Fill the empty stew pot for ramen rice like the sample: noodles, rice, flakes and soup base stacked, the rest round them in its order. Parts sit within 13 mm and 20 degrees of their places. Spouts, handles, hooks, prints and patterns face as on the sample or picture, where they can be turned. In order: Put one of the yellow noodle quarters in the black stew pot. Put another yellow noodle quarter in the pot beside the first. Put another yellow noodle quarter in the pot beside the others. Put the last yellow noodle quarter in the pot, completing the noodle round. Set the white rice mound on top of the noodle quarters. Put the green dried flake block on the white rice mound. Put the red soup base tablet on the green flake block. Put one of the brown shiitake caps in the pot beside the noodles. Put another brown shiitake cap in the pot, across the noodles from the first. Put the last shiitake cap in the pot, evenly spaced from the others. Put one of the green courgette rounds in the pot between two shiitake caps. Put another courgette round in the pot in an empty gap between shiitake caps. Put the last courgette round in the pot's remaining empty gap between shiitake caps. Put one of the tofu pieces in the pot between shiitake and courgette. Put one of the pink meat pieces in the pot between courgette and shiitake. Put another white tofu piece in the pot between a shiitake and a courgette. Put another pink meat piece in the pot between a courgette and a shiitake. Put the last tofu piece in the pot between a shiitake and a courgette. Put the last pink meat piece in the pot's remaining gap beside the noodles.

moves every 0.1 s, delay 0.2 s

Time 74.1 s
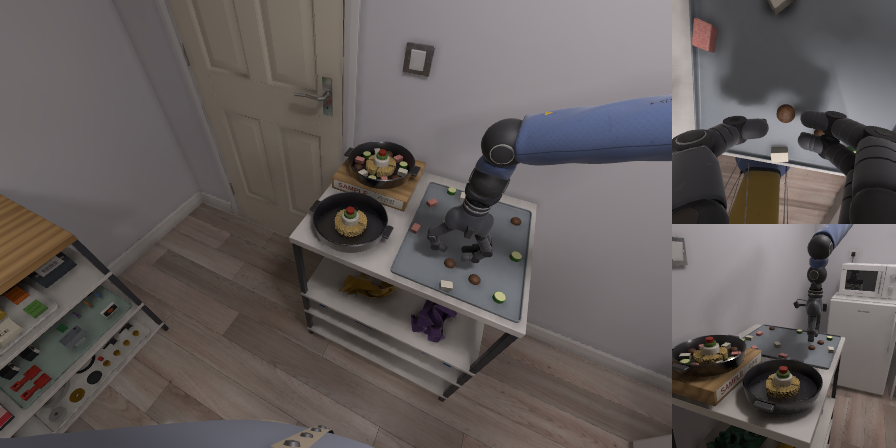C548 R582671374500600500595500469036t500470659i515528660m485529660e652528313

hold
R499499500
hold
hold
R498509499
R497519498
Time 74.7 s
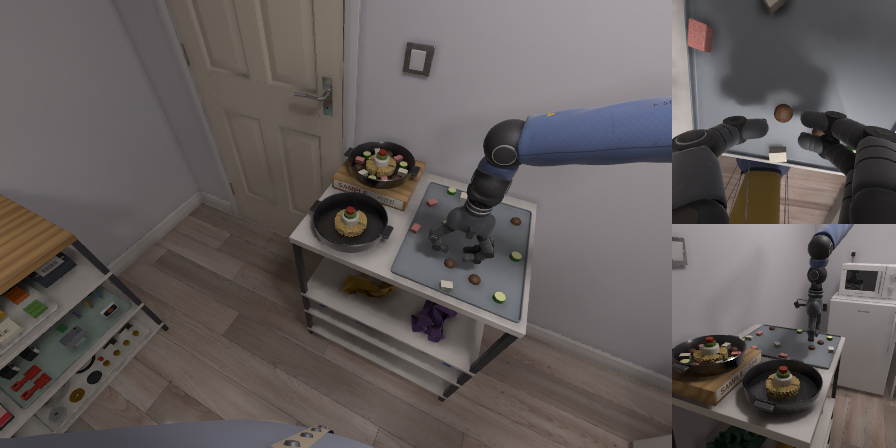C548 R582671373500600500595500468036t500470659i515528660m485529660e652529312

R497522498
R499517499
R499513499
R499509499
R499505499
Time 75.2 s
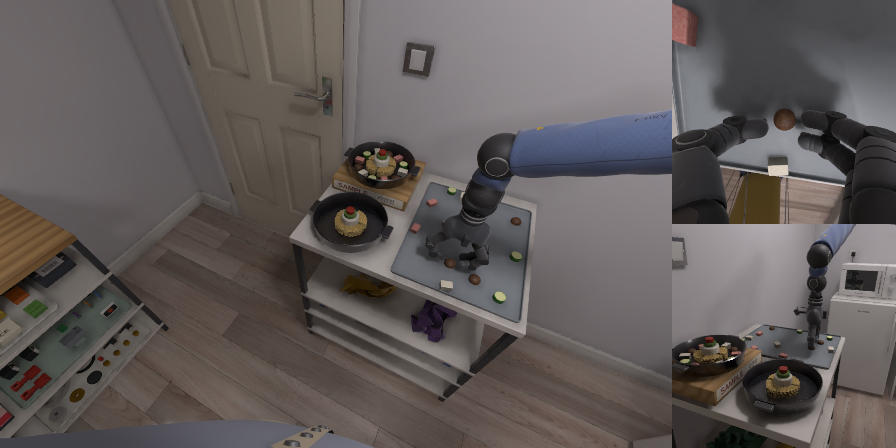C548 R582680373500600499595500468036t500470659i515528660m485529660e651535315

hold
R499499499
hold
Rt500504500i500496500m500496500
Rt500505500i500495500m500495500
Ri500495500m500495500
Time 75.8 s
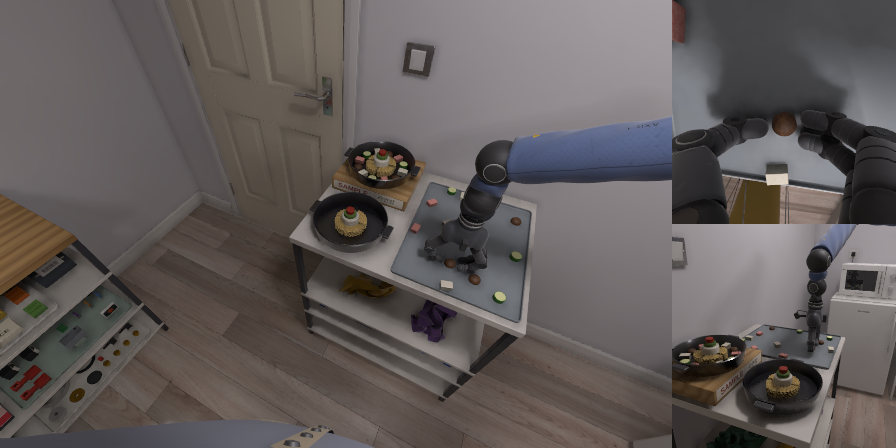C548 R582683373500600500595500468034t500471659i515528660m485528660e651537315

Rt500503500i500495500m500495500
Rt500502500i500495500m500495500
Rt500503499i500495500m500495500
Rt500503499i500495500m500495500
Rt500499500i500501500m500495500
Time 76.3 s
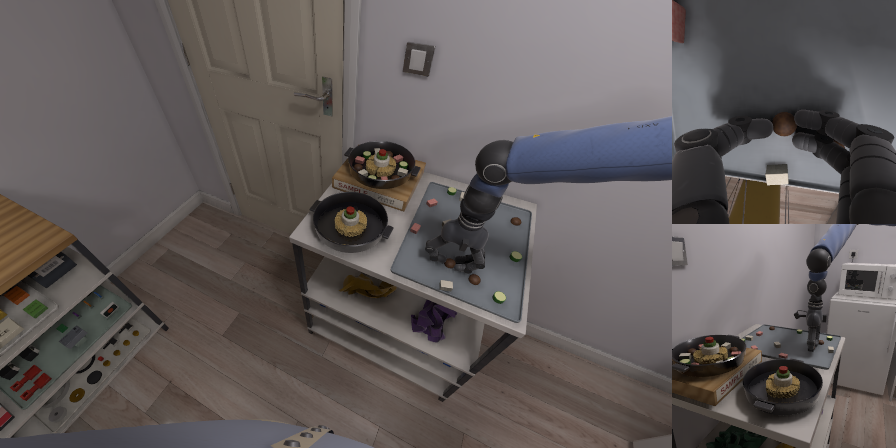C548 R582683373500600500595500468022t500476659i515520660m485520660e651537315

Rt500501499i500499499m500499499
Rt500503498i500498498m500499498
R498497500t500502499i500499500m500500499
R497491500t500503499i500497500m500499500
R495484503e496489502
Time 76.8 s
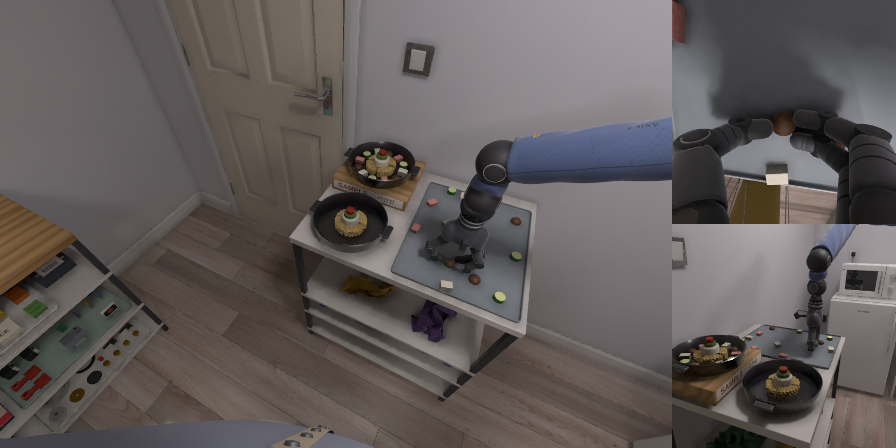C548 R582682373500600500595500468021t500476658i515520660m485518660e651536315

R485480512500501499500i500497499
R474480522500502499500m500498499
R464483531499503500500
R459485536499504500500
R456487538500505500500
